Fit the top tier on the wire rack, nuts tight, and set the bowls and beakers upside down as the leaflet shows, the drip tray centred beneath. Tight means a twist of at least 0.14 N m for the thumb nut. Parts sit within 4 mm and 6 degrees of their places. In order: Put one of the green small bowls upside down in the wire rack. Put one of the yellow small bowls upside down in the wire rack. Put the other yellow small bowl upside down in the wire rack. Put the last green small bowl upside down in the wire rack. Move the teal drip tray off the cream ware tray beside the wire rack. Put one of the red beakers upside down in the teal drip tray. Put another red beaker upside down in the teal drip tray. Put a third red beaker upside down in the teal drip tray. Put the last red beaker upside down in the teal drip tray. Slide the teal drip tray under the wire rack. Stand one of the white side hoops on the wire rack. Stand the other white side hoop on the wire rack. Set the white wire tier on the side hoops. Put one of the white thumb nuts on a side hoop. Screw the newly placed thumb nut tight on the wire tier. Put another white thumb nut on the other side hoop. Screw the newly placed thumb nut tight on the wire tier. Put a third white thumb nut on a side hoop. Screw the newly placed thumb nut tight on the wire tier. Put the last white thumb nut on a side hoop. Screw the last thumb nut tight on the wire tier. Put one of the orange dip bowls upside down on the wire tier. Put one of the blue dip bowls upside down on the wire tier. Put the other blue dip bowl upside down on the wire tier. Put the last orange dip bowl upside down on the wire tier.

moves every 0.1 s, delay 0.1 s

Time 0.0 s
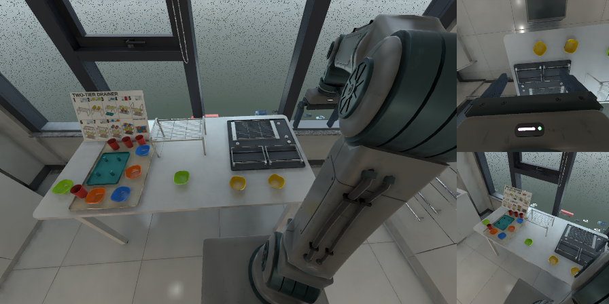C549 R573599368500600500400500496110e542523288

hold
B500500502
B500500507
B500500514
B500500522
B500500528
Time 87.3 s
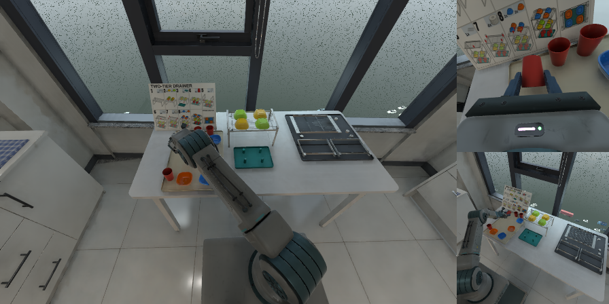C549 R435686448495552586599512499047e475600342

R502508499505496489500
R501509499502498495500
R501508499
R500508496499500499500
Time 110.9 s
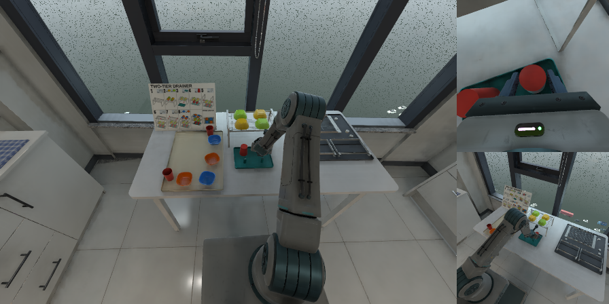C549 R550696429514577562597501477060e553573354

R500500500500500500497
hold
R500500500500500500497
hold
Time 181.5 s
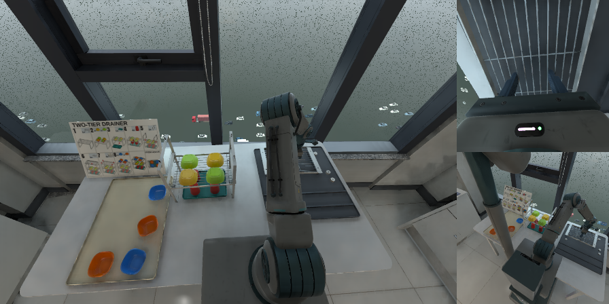C549 R585683403500600500494500400062e537573355

R491441497502523497500e474467480
R487438496503528496500e467468477
R483437496503531495500e464470475
R479439495504533495500e461474473
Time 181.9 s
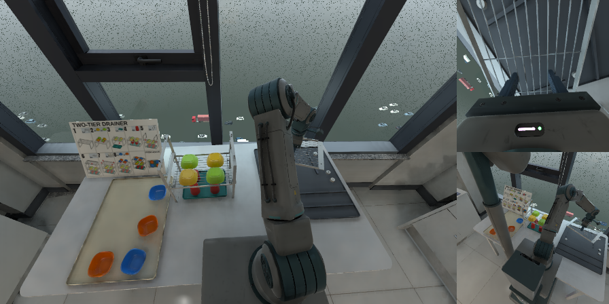C549 R579658401508600503452506413062e524559346

R475440494505534496500
R469444493505533496500
R465446493504531496500
R459451492503527496500
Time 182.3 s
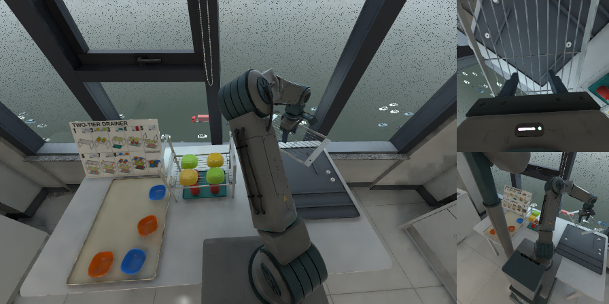C549 R568637398514599504420514442062e506551333

R455455492503523497500
R450461491503516498500
R446465490501509498500
R443471490500501499500e476492466
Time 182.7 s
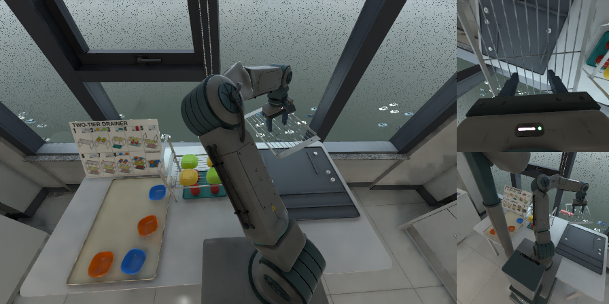C549 R545619394519598503408519465062e491549320

R440477489499493501500e481492467
R439483488497485502500e478497470
R437488487496478503500e482497471
R435494487496472503500e491492470
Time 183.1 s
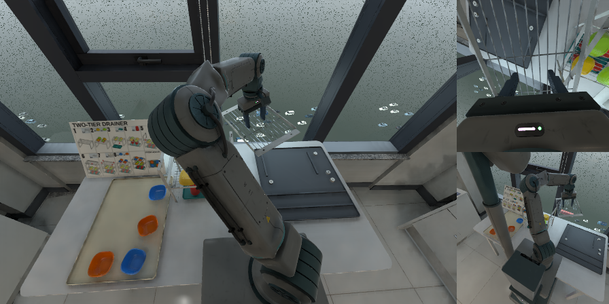C549 R519613389515599503419514443062e482546306

R436498485495467504500e499489472
R437502482495464505500e503488475
R437507481495463505500e505488479
R439511478495464505500
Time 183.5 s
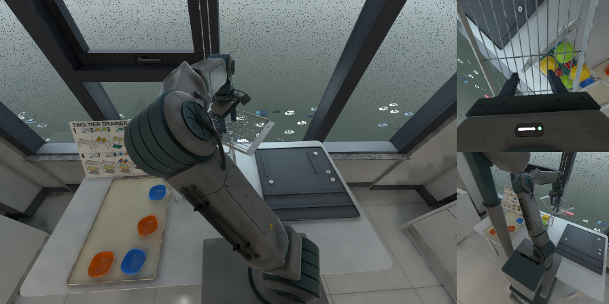C549 R492615382507600502460505408062e483542296

R444513477495466505500
R454514477496471504500
R464513479498478503500
R476510484499486503500
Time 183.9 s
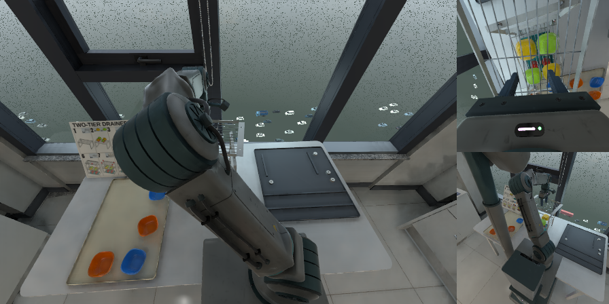C549 R474622372501600499499499400062e483539290

R486506489499491502500
R494503495499496501500
R498500498499498500500
R500499499
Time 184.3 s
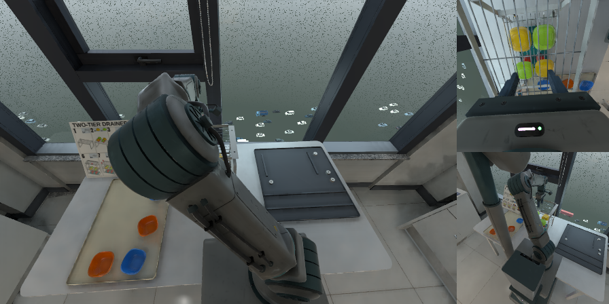C549 R471623370500600498505498400062e483539289

hold
hold
hold
R500504500
R501508499501500501500
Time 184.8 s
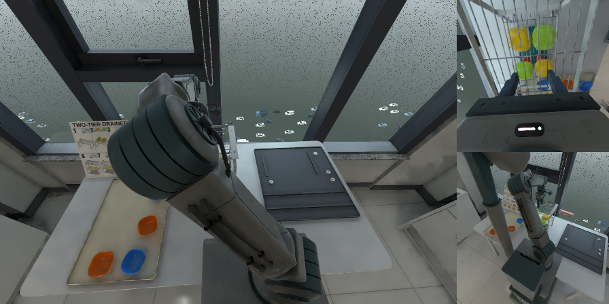C549 R471624370500600498505498400062e483539289

R501509499
R501507499
R501507500
R500507500
